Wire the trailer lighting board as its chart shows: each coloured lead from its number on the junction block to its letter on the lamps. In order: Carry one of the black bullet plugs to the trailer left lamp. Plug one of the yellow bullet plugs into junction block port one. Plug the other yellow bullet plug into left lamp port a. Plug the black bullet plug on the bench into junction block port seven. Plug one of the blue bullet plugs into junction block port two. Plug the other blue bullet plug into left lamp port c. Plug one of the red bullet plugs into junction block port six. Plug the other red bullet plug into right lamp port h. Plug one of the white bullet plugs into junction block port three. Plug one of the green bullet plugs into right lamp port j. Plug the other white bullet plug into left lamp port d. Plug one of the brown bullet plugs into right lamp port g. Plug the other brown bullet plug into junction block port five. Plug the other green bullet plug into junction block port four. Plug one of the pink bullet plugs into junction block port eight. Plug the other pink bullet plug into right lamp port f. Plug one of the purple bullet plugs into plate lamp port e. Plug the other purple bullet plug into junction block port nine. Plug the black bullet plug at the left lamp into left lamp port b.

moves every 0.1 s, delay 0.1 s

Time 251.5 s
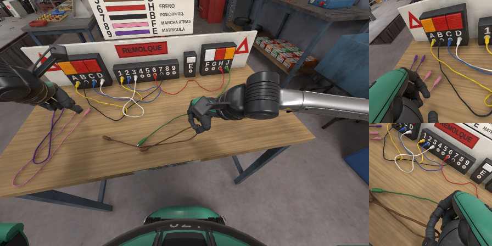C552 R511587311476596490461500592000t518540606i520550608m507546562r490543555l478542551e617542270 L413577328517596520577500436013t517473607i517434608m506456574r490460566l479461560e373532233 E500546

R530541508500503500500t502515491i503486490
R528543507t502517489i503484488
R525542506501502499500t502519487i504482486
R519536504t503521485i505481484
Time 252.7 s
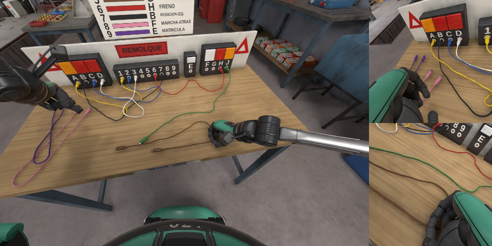C552 R528615315476597491464500593000t518540606i520550608m507546561r489544555l478543550e622547259 L413577328517597520577500436013t517473607i517434608m506456574r490460566l479461560e373532233 E500546

Ri503484487
Rt502513491i503488490m500499502r500499501l501499501
R500500501t500502497i500501497m500498506r500498503l501500501
Rt499491501i498514500r500496507l502497505
Rt499488501i498517501m499499509r500498506l501498505
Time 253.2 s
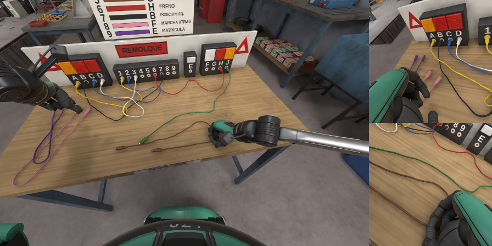C552 R528615315476597491465500593000t518540605i519550607m507544565r490542557l478541552e622547259 L413577328517597520577500436013t517473607i517434608m506456574r490460566l479461560e373532233 E500546

Rt500485502i498516501
Rt500487502i499508501r500500502l500500502
Rt500491501i500502500m500500502r500500502l500500502
Rt499494501r500500503l500500503
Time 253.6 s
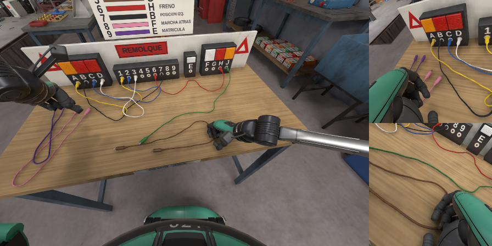C552 R528615316476597491464500593014t518527606i517568607m506543573r490540563l479539556e622547259 L413577328517597520577500436013t517473607i517434608m506456574r490460566l479461560e373532233 E500546

R500500499t499503499i500497499
Rt500510498i501492497m500500497r500501499l501501499
R500494500t501516496i502488495r500500497
R500487500t501514495i502489495m500500497r500500497l501501497
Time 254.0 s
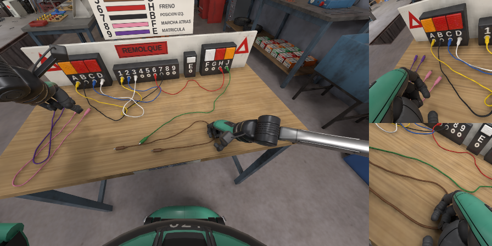C552 R528615315476597490464500593009t517529605i518563606m506543572r490541564l479539558e622547259 L413577328517597520577500436013t517473607i517434608m506456574r490460566l479461560e373532233 E500546

R495479499501501500500t500495502i499506503m500500502r500500502l500500502
R489476497500502500500r500500502l500499502
R472474494500505500500i498509504e490500522
R455474491500508500500m500501502r500500501l500500501
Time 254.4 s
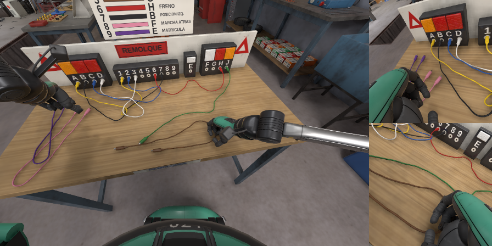C552 R526608315476597491466500594007t518531605i518564607m506543573r490540565l479539559e622545259 L413577328517597520577500436013t517473607i517434608m506456574r490460566l479461560e372532233 E500546

R441479488500510500500l500500501
R436486487500511500500r500500501
R435494486500512500500
R435499486500511500500
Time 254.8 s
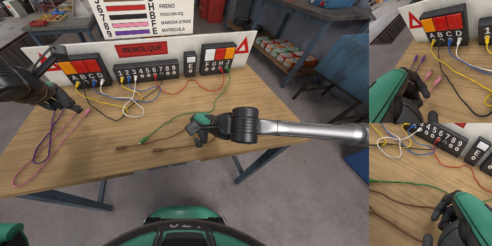C552 R505599311475597494478500598013t518527606i517567608m506544574r490540566l478539560e609551277 L413577328517597520577500436013t517473607i517434608m506456574r490460566l479461560e373532233 E500546

R444504488500508500500
R456508490501505500500
R472511494501503500500
R484511496
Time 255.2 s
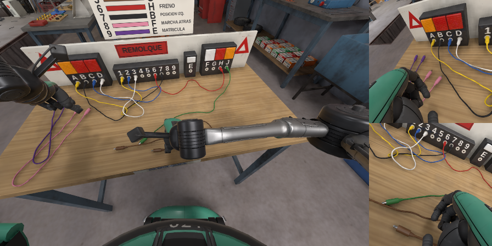C552 R483601306474597497490500599013t518527606i517567608m506544574r490540566l478539560e584559292 L413577328517597520577500436013t517473607i517434608m506456574r490460566l479461560e373532233 E500546

R494508499
hold
hold
hold
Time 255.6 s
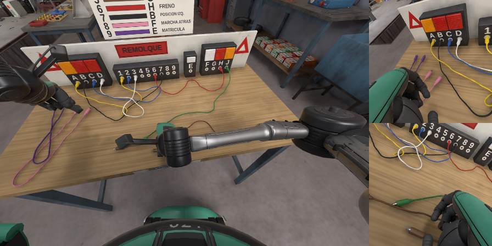C552 R479604305474597498491500600013t518527606i517567608m506544574r490540566l478539560e579561293 L413577328517597520577500436013t517473607i517434608m506456574r490460566l479461560e373532233 E500546

R497512498500498500500
R495524497500496500500
R495527497
R497519499
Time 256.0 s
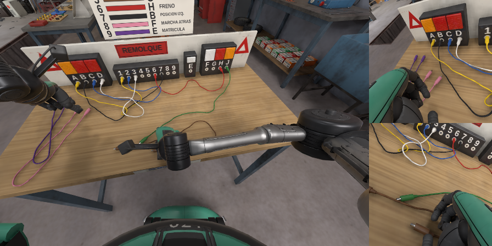C552 R477611305474597497487500599013t518527606i517567608m506544574r490540566l478539560e578563292 L413577328517597520577500436013t517473607i517434608m506456574r490460566l479461560e373532233 E500546

R499513499
R500508500
hold
hold
